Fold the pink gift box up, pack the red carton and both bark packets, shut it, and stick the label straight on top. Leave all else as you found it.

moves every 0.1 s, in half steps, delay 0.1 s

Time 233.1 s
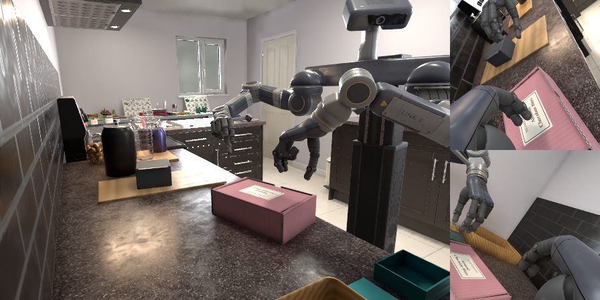C513 R501546474505573432499432427053t515513624i524581626m506581625r490540566l478539559e531506593 L544550417485599499570509429052t515487624i524420625m506419625r490460566l479461560e631534380

L600466456501502517500e603532512
L571476469501500510500
L532490487501500503500
hold
hold
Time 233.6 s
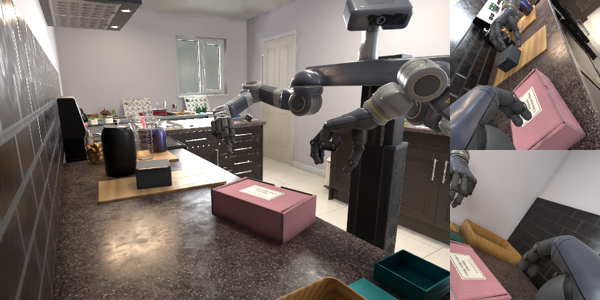C513 R501546474505573432499432427053t515513624i524581626m506581625r490540566l478539559e531506593 L561545409475597500568517429052t515487624i524420625m506420625r490460566l479461560e652541382

hold
hold
L504498500
R505498503
L503498499
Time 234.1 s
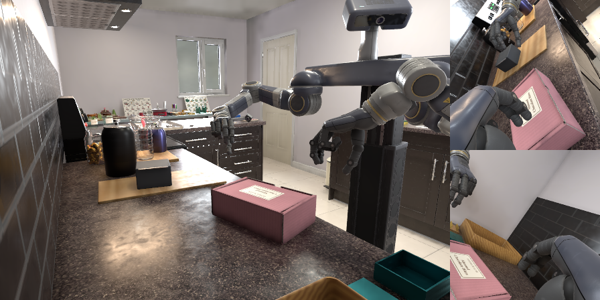C513 R501546474505573432499432427053t515513624i524581626m506581625r490540566l478539559e531506593 L560544409476597500568517429052t515487624i524420625m506420625r490460566l479461560e652540381

hold
hold
hold
hold
hold
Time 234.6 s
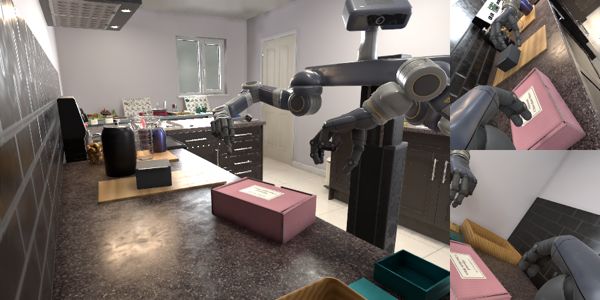C513 R501546474505573432499432427053t515513624i524581626m506581625r490540566l478539559e531506593 L560544409476597500568517429052t515487624i524420625m506420625r490460566l479461560e652540381

hold
hold
hold
hold
hold
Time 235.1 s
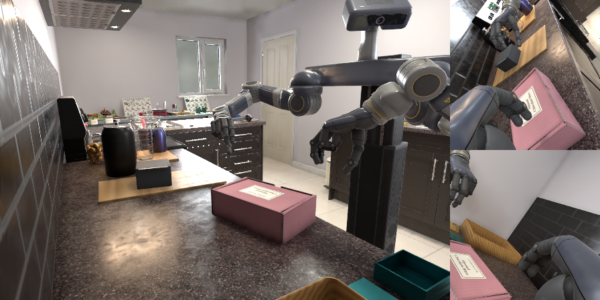C513 R501546474505573432499432427053t515513624i524581626m506581625r490540566l478539559e531506593 L560544409476597500568517429052t515487624i524420625m506420625r490460566l479461560e652540381

done
